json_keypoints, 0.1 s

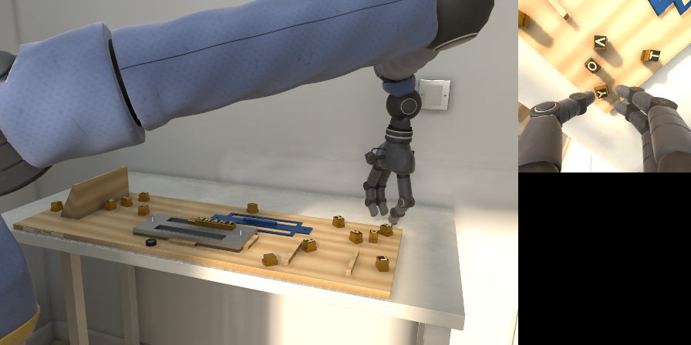R 843 -543 75, 2 7 -100, 66 75 7, 31, tips 0 -28 176, 15 26 178, -15 27 178. Base. Camera -232 -723 447, 87 42 -26, 44 -90 1
{"arm": {"points": [840.3, -551.9, 194.3, 825.8, -562.8, 73.0, 859.5, -524.1, 76.4], "thumb": [0.0, -27.6, 176.5], "index": [15.2, 26.3, 178.1], "middle": [-15.2, 26.5, 178.2]}, "base": [0.0, 0.0, 0.000]}

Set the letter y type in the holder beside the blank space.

{"arm": {"points": [843.9, -559.3, 191.4, 829.8, -570.5, 70.0, 865.1, -533.3, 73.4], "thumb": [0.0, -27.7, 176.5], "index": [15.2, 26.4, 178.0], "middle": [-15.2, 26.6, 178.1]}}
